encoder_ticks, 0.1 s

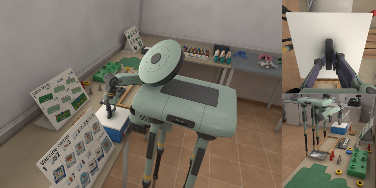R joints 89 105 -49 140 -48 102 -32, 448 -48 137, 0 1 -100, 100 7 0, 18. Torso joints 600. Base. Camera -73 863 949, 28 -80 -53, -93 -37 7
3056,3237,1494,3640,1502,3213,1679,18,600,0,0,2048

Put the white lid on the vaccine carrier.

3056,3234,1489,3644,1497,3211,1679,8,600,0,0,2048
